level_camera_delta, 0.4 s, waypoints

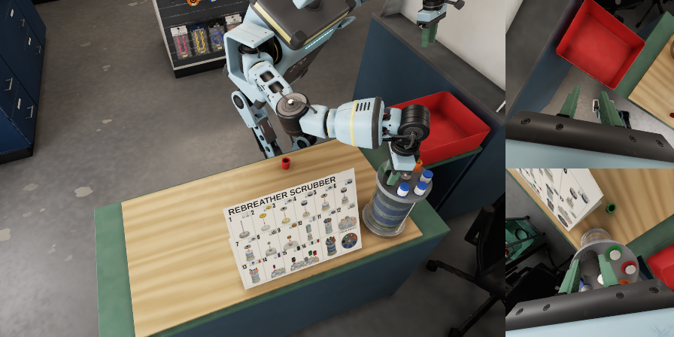R 364 784 586, 0 100 0, 9 0 100, 32. L 635 710 1162, 16 97 -20, -77 0 -63, 36. Base. Camera 1084, -4 78 62, 100 5 0

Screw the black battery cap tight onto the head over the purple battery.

R501498500499430500515 L500500500 B500500500
